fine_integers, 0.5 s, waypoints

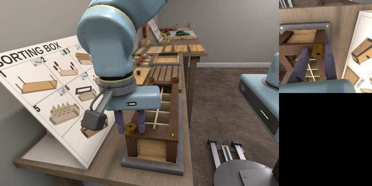R 548 331 84, 0 1 -100, 99 17 0, 32. Base. Camera 443 574 297, 23 -86 -46, -97 -22 -7
54789,33145,8441,-20144,-23979,-86,3221,0,0,0

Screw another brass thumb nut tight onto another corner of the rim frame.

54074,33879,8496,-9006,-29991,-36,3220,0,27,0
